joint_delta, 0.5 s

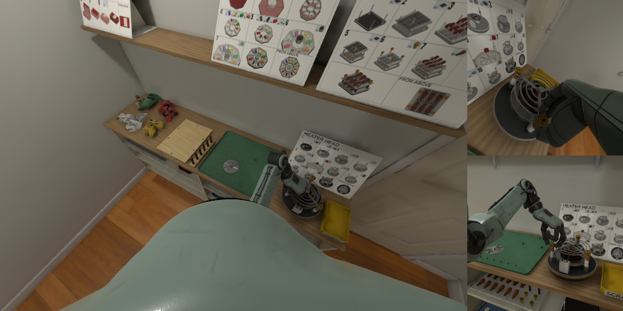R joints 33 8 102 -39 -107 79, 389 -345 1010, 1 0 -100, -56 -83 0, 31, tips 19 31 149, 31 81 150, 8 81 150, -14 48 79. Torso joints 839. Base. Camera 102 -8 1807, 56 -5 -83, -10 -100 0

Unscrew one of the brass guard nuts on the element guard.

R501501499501499496489t500506500i500495500m500495500r500500500 B500500500
